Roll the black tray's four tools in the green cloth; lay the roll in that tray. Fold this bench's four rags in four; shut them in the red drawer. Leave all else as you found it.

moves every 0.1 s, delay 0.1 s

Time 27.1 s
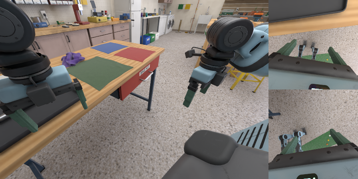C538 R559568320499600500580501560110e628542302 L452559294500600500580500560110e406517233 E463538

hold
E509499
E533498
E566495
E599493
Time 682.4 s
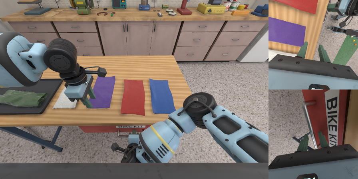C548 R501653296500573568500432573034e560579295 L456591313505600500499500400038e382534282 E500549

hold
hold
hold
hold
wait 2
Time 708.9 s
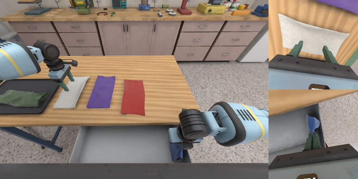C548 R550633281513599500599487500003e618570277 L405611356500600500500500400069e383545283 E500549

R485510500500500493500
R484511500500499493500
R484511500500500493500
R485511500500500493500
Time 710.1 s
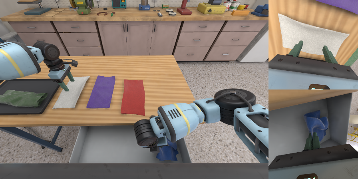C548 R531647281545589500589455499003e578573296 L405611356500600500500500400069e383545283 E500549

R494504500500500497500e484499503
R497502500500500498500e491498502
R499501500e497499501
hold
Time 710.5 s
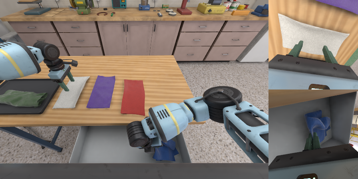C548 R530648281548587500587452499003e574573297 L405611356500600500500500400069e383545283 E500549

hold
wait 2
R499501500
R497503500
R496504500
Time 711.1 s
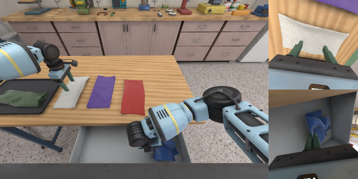C548 R529648281548587500587452499003e573573297 L405611356500600500500500400069e383545283 E500549

R496504500500500501500
R495504500
R496503500
R497503500
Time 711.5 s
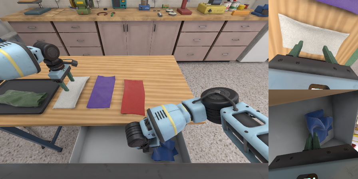C548 R527650281548588500588452499003e572575297 L405611356500600500500500400069e383545283 E500549

hold
hold
hold
hold
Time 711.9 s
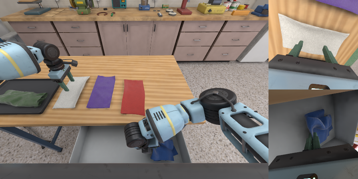C548 R527650281548588500588452499003e571575297 L405611356500600500500500400069e383545283 E500549

hold
R502496500500500502500
R504492500500500505500
R506489500500500507500
R508488500500500508500
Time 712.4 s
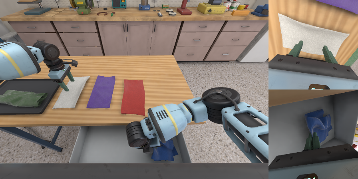C548 R528648281543590500590457500003e577573297 L405611356500600500500500400069e383545283 E500549

R509485500500500509500
R509484500500500510500
R508483500500500509500
R507484500500500508500
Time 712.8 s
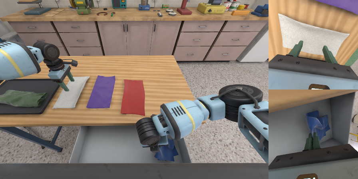C548 R532641281529596500596471500003e589568295 L405611356500600500500500400069e383545283 E500549

R506483500500500508500e525486495
R506482501500500508500e525485494
R506481500500500508500e526486492
R506480500500500508500e526487491
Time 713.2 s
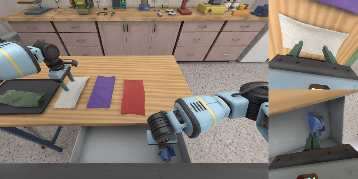C548 R534634281518598500598482500003e600562292 L405611356500600500500500400069e383545283 E500549

R506479500500500508500e525487490
R506480500500500508500
R505481500500500507500
R504483500499500506500
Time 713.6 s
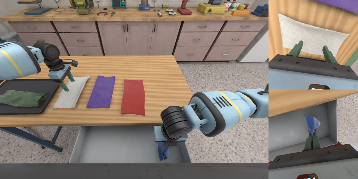C548 R537625281506600500600494500003e610557288 L405611356500600500500500400069e383545283 E500549

R502487500499500504500
R502491500500500503500
R501495500
R500498500500500501500
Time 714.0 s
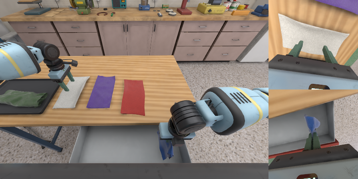C548 R538620281501600500600499500003e614555285 L405611356500600500500500400069e383545283 E500549

hold
hold
hold
hold
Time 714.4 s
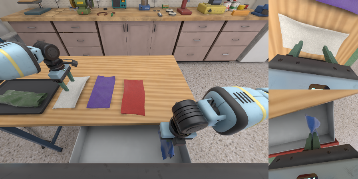C548 R538620281500600500600500500003e614555285 L405611356500600500500500400069e383545283 E500549

hold
hold
hold
hold
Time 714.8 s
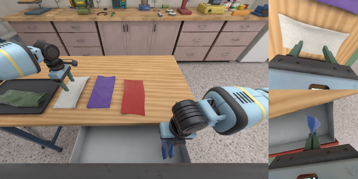C548 R538620281500600500600500500003e614555285 L405611356500600500500500400069e383545283 E500549

hold
hold
hold
hold
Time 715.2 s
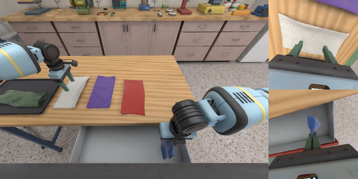C548 R538620281500600500600500500003e614555285 L405611356500600500500500400069e383545283 E500549

hold
hold
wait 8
R504501501
R509502501
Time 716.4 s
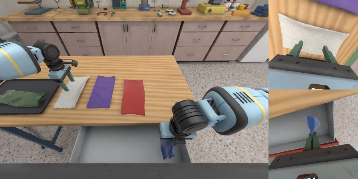C548 R539620281500600500600500500003e615555285 L405611356500600500500500400069e383545283 E500549

R512503500
R513504500
R514505501
R514505501
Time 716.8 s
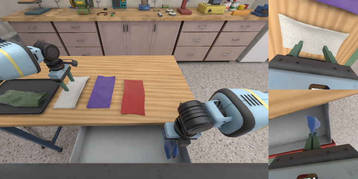C548 R544622281500600500600500500003e620555280 L405611356500600500500500400069e383545283 E500549

R514506500
R514506500
R513506501
R512506501e509497491
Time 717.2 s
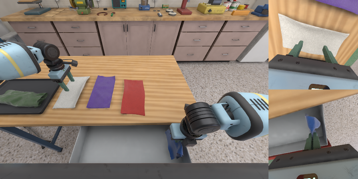C548 R550624282500600500600500500003e625555275 L405611356500600500500500400069e383545283 E500549

R509506501
R506506501
R503506500500500499500
R500506500500500498500
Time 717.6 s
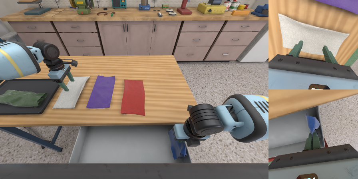C548 R552627282500600500600500500003e627555273 L405611356500600500500500400069e383545283 E500549

R497506500500500496500
R495506500501500495500
R493506500501500494500
R493505500500500494500
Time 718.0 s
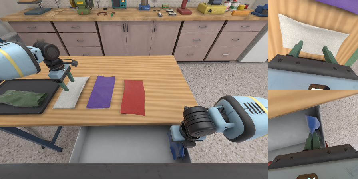C548 R551629282507600501600493500003e622557278 L405611356500600500500500400069e383545283 E500549

R493505500499500494500
R492506500500500495500
R492506500500500496500
R492505500500500496500
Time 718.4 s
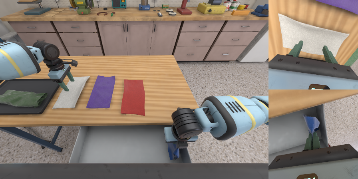C548 R548632282515599500599485500003e614560284 L405611356500600500500500400069e383545283 E500549

R491504500500500496500
R491505500500500496500
R491505500500500496500
R490506500500500495500
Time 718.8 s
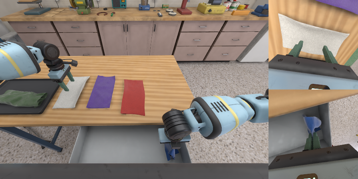C548 R543634282522597500597478500003e607562289 L405611356500600500500500400069e383545283 E500549

R490506500500500495500
R490507500500500495500
R489507500500500494500
R488507499500500494500
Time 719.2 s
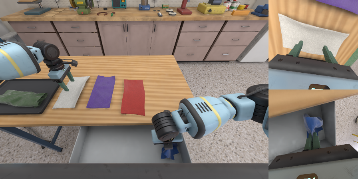C548 R539637282530596500596470500003e597566293 L405611356500600500500500400069e383545283 E500549

R488508499500500494500e474505509
R488508500500500493500
R488508501500500493500
R488508500500500493500
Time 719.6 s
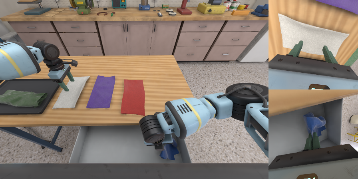C548 R534640282539592500592461500003e586568296 L405611356500600500500500400069e383545283 E500549

R488508500500500493500e470501506
R488508499500500492500e466496507
R488508500500500491500e465499505
R488508500500500490500e464500503
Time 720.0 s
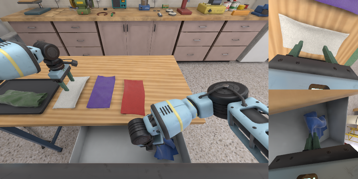C548 R529644282550587500587450500003e572569299 L405611356500600500500500400069e383545283 E500549

R488508500500500491500e464498502
R489507500500500492500e469500500
R490508500500500495500e478505498
R491507500500500498500
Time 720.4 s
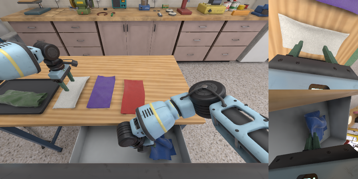C548 R525648282560580500580440500003e559569299 L405611356500600500500500400069e384545283 E500549

R492506500500500499500
R493505500
R494505499
R496504500
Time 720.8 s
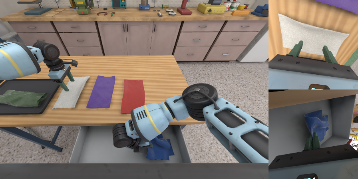C548 R521650282561580500580439500003e555572298 L405611356500600500500500400069e383545283 E500549

hold
hold
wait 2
R498500500500500501510
R496499500499500501514
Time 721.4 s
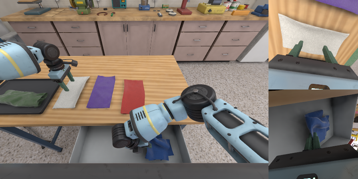C548 R521650282560580500580440500004e555572298 L405611356500600500500500400069e383545283 E500549

R494499499499500502500
R492499499500500503507
R489499500500500506500
R485498501500500509500
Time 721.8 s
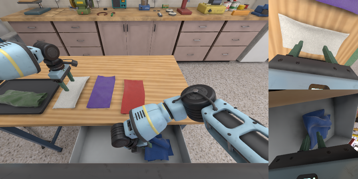C548 R517650282556583500583444500024e555572298 L405611356500600500500500400069e383545283 E500549

R481499501500500510500
R479499500500500512500
R481497500500500513500
R486494500500500514500
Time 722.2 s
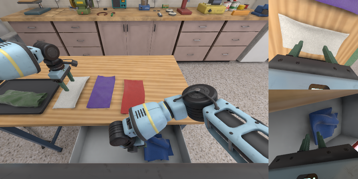C548 R510649282543590499590457500024e557571298 L405611356500600500500500400069e383545283 E500549

R490487500501500515500e520490505
R493481501501500515503e524487505
R497480501500500513500e524488503
R501481500500500510503
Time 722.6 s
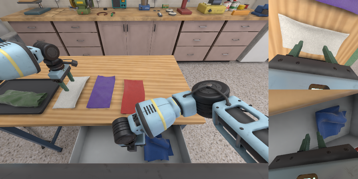C548 R506643282523597500597477500027e567567300 L405611356500600500500500400069e383545283 E500549

R508483499500500509500
R515483500500500508504
R523484500500500507500
R527485500500500507504
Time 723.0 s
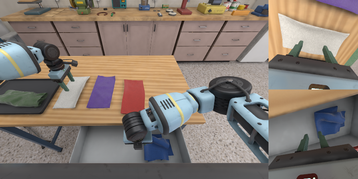C548 R510636282510600500600490500034e580563299 L405611356500600500500500400069e383545283 E500549

R529487499499500506500
R528489499499500505500
R523491500500500503500e530490491
R517494500e521491493
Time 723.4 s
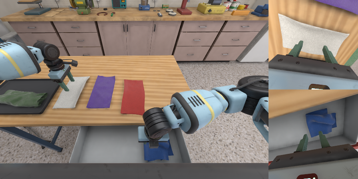C548 R523629281500600500600500500038e597559295 L405611356500600500500500400069e383545283 E500549

R509497500500500500500e511495496
R503499500500500500503
hold
R500500500
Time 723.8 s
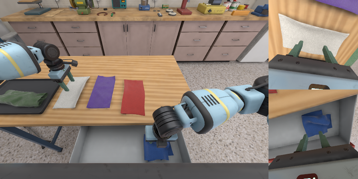C548 R525629281500600500600500500041e600558293 L405612356500600500500500400069e383545283 E500549

hold
hold
R502499500 L506497496500498500497
R504497500 L513493491500496500492
R507495500 L519489487500494500500
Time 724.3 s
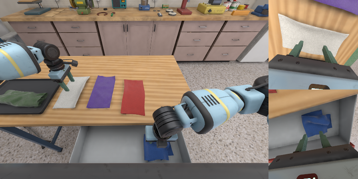C548 R526628281500600500600500500041e601557293 L407611355500600500502500400061e383544282 E500549

R509494500 L523487484500493500494
R510493500 L528486481500491500500
R510492500 L531486478500490500494
R512491500 L534485476500489500500
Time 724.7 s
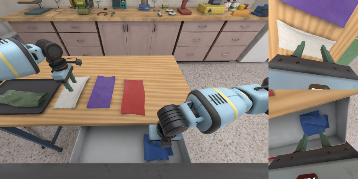C548 R530626281500600500600500500041e606555291 L418605347500600500514500401049e380541280 E500549

R513491500 L536485476499488500495e501489500
R513491500 L537487474499487499500
R513492500 L538488474500487499496
R513493500 L537491474500487500500
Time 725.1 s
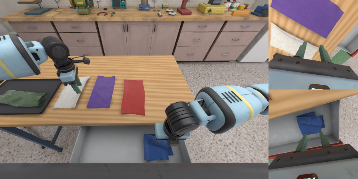C548 R535622281500600500600500500041e612552288 L433599337500600500531500405040e381538281 E500549

R514492500 L537492475499488500500
R514493500 L535496476499488500500e511494509
R513494500 L535499476500487500500e512495510
R512494500 L534501476500487499500e513496510
